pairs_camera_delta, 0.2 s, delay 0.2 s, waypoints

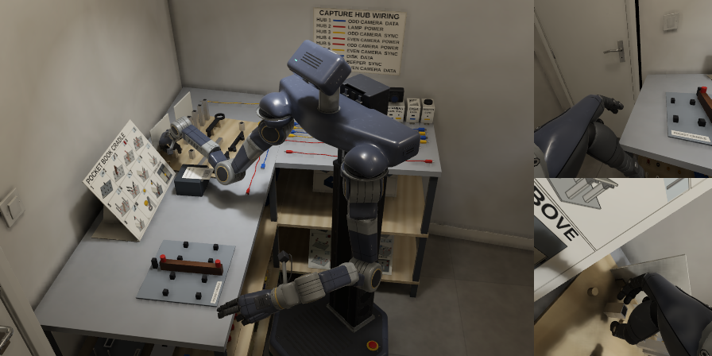R -414 -122 2245, 20 44 87, -94 -17 30, 38, tips 15 21 124, 24 73 125, 6 73 126, -10 40 66, -22 39 60. L -77 369 1430, -41 43 80, 87 -6 48, 96, tips 15 12 123, 23 -106 124, 6 -106 125, -10 -40 66, -21 -39 60. Base. Camera 1260, -5 -80 -60

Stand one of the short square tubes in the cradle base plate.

R: position x=+0 y=+0 z=+0 rotation rx=+0.1 ry=-0.1 rz=+0.0 grip=-1 thumb thumb_x=+0 thumb_y=+2 thumb_z=+0 index index_x=+0 index_y=-1 index_z=+0 middle middle_x=+0 middle_y=-2 middle_z=+0 ring ring_x=+0 ring_y=+0 ring_z=+0 little little_x=+0 little_y=+0 little_z=+0 | L: position x=+0 y=+0 z=+0 thumb thumb_x=+0 thumb_y=+0 thumb_z=+0 index index_x=-1 index_y=+0 index_z=+0 middle middle_x=+0 middle_y=+0 middle_z=+0 ring ring_x=+0 ring_y=+0 ring_z=+0 little little_x=+0 little_y=+0 little_z=+1 | base forward=+0 left=+0 turn_left=+0.0
